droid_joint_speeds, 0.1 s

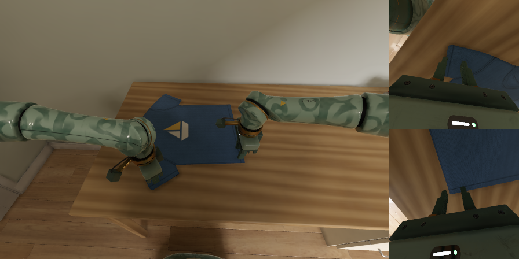R joints 90 32 -106 98 -124 85 -50, 474 -143 856, 1 -1 -100, 100 7 1, 32. L joints 88 40 -107 122 96 -88 58, 368 151 855, 0 0 -100, 81 59 0, 32. Torso joints 323. Base. Head 3 50. Camera 149 4 1355, 64 3 -77, 5 -100 0

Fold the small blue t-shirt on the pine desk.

[-0.11, 0.00, 0.00, -0.06, 0.00, -0.10, -0.01, 0.71, -0.11, -0.01, -0.03, -0.08, -0.08, 0.07, -0.01, 0.71, 0.000, 0.000, 0.000, 0.00, 0.00, 0.00]
